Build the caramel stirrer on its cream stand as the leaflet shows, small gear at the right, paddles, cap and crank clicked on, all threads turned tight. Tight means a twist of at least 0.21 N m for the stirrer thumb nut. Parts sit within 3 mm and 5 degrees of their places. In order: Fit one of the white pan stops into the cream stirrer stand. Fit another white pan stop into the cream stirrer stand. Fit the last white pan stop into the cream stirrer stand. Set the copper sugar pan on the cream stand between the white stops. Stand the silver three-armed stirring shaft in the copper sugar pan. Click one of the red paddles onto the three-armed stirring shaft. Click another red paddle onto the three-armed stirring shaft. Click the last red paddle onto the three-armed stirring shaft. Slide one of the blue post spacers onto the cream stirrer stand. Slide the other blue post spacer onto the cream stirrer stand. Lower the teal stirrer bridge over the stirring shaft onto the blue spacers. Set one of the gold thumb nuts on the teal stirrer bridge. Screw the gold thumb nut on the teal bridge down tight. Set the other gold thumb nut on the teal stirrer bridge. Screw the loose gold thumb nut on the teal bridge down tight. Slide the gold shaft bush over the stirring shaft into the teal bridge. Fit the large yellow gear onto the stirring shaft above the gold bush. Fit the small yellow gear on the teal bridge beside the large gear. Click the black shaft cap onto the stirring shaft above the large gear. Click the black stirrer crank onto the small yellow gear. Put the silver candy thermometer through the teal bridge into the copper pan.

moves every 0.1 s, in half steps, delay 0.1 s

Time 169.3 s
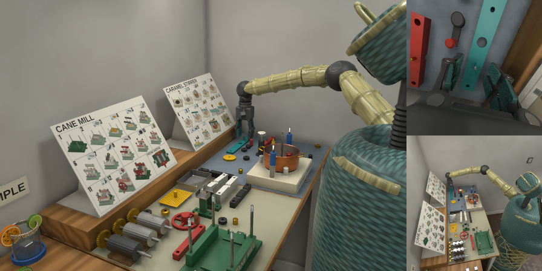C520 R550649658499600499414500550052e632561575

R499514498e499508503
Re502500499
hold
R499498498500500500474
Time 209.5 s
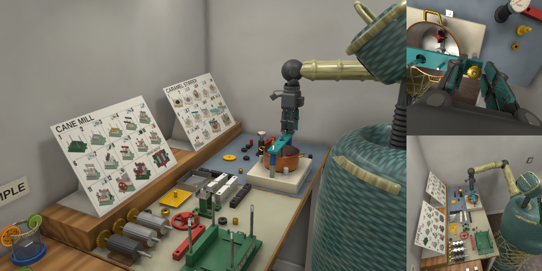C520 R588612584500600500556500583034e706558560

hold
R497498499500504500500
R497498499500536500500
R497498499500576500500e498488496
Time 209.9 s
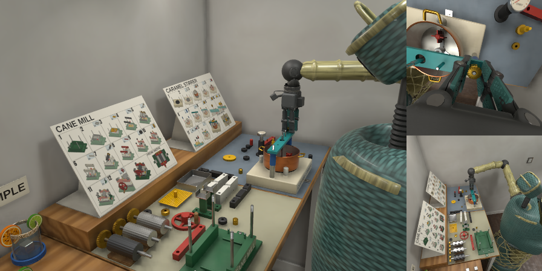C520 R588612584500600500560500580024e706558560

R497498499500600500500
R497498499501606497500
R497498499501606497500e496482493
R497498499502604499500
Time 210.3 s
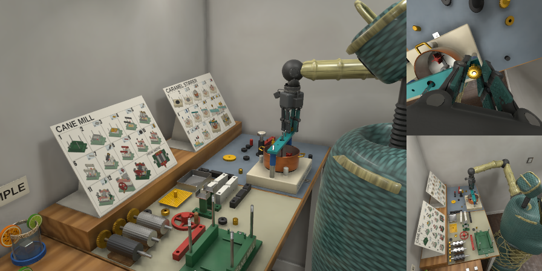C520 R588612584500600500598500520024e705554558

R497498499502606499500
R497498499502606499500e495476491
R497498499499606498500
R497498499499606498500
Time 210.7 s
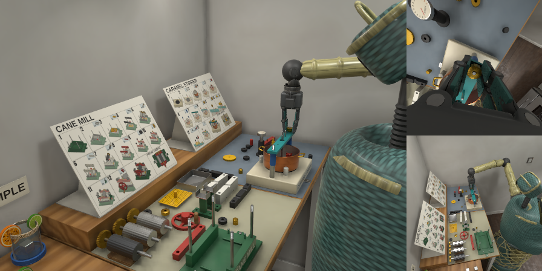C520 R588612584500600500583500445024e705549556

R497498499501606497500e493474488
R497498499501604497500
R497498499500604500500e489472488
R496498500500606500500e489470488
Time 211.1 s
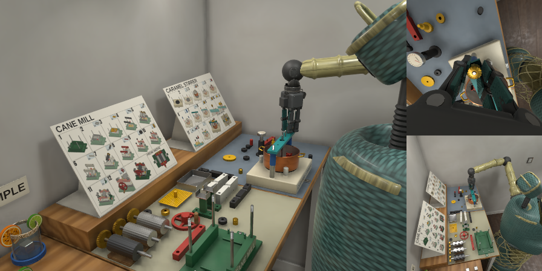C520 R588612584500600500520500402024e704543553

R496498500501606497500
R496498500501606497500e490468485
R496498502500606500500
R496498502500608500500
